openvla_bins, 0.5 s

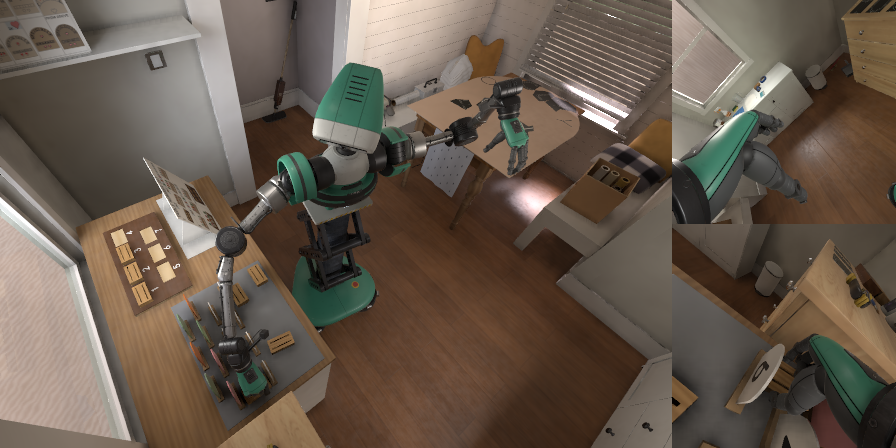R -261 560 1115, -6 61 79, 62 64 -44, 29, tips 15 16 124, 16 76 125, 6 44 66, -10 40 59, -21 40 53. L 541 -212 1063, -6 61 79, -46 -72 52, 96, tips 15 12 123, 21 -106 124, 4 -106 125, -13 -107 122, -28 -104 102. Base. Camera 1268, 6 -61 -79

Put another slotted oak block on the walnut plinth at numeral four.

131 104 96 128 128 128 37 128 128 128 128 128 128 128 128 127 128 129 127 128 129 127 128 128 128 128 128 128 255 128 128 128 128 128 128 128 128 128 128 128 128 128 128 128 128 128 128
